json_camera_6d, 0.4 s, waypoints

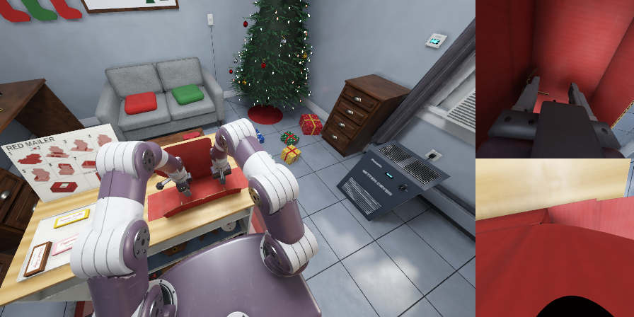R -85 122 864, -1 64 77, 92 -29 25, 7. L -259 152 806, -2 56 83, 38 77 -51, 60. Base. Head -21 49. Camera 1546, 0 -65 -76
{"right": {"position": [-0.085, 0.122, 0.864], "rotation": [-0.381, -0.709, 0.593, 0.925, -0.287, 0.251], "gripper": 0.007}, "left": {"position": [-0.259, 0.152, 0.806], "rotation": [0.926, -0.302, 0.226, 0.377, 0.771, -0.513], "gripper": 0.060}, "base": [0.000, 0.000, 0.000], "head": [-0.364, 0.862]}

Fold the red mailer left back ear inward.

{"right": {"position": [-0.083, 0.131, 0.872], "rotation": [-0.382, -0.703, 0.600, 0.924, -0.287, 0.252], "gripper": 0.006}, "left": {"position": [-0.289, 0.196, 0.767], "rotation": [0.835, -0.439, 0.331, 0.549, 0.632, -0.547], "gripper": 0.000}, "base": [0.000, 0.000, 0.000], "head": [-0.364, 0.862]}
